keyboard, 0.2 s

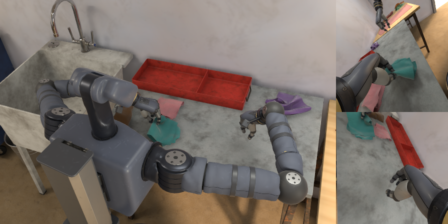R 257 1043 968, 0 100 -1, -44 1 90, 12, tips 15 28 124, 15 66 125, 7 44 74, -10 40 66, -21 39 60. L -120 1074 1084, 21 98 -3, -97 21 14, 0, tips 15 -42 123, 16 -57 124, 7 -45 63, -10 -43 56, -22 -42 51. Base. Camera 1141, -4 68 73, 100 6 0

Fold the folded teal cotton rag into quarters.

L> a10 f8 w5 e2 l1
